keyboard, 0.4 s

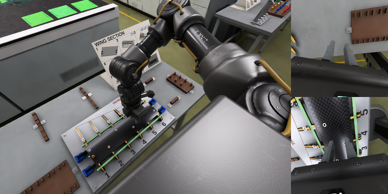R -50 582 323, 0 100 0, 67 0 -74, 28. L -550 546 -109, 0 100 0, 93 0 38, 26. Base. Camera 1519, 0 79 61, 100 0 0

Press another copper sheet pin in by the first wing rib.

R> d65 f3 w67
